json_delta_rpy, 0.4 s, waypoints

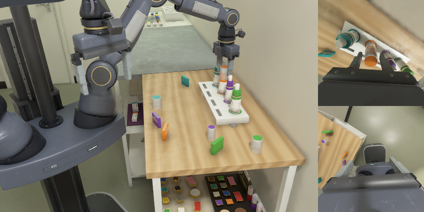R 373 56 309, 0 0 -100, 0 -100 0, 110. L 261 667 127, 0 -1 -100, 98 -20 1, 52. Base. Camera 925 -224 564, -69 54 -48, 64 76 -5

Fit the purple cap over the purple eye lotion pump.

{"right": {"position": {"x": 0.0, "y": 0.2, "z": -0.1}, "rotation": {"roll": 0.1, "pitch": -0.1, "yaw": 0.0}}, "left": {"position": {"x": 0.0, "y": -0.1, "z": 30.9}}, "base": {"forward": 0.0, "left": 0.1, "turn_left": 0.0}}
